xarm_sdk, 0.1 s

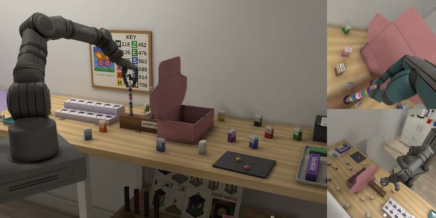R 518 252 187, 0 1 -100, 80 -60 0, 4, tips 13 26 105, 14 48 105, 6 37 59. Base. Camera -170 -1005 498, 54 80 -28, 83 -56 -1
arm.set_servo_cartesian([518.5, 251.7, 186.7, -179.8, -0.3, 53.1])
arm.set_gripper_position(39)
arm.move_thumb(13.1, 26.3, 104.7)
arm.move_index(13.6, 48.0, 105.4)
arm.move_middle(5.5, 37.3, 59.4)
base.move(0.0, 0.0, 0.0)

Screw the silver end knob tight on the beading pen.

arm.set_servo_cartesian([518.4, 252.2, 186.8, -179.8, -0.3, 53.1])
arm.set_gripper_position(89)
arm.move_thumb(14.0, 22.8, 104.7)
arm.move_index(12.6, 52.7, 105.4)
arm.move_middle(5.5, 37.3, 59.1)
base.move(-0.1, 0.0, 0.0)
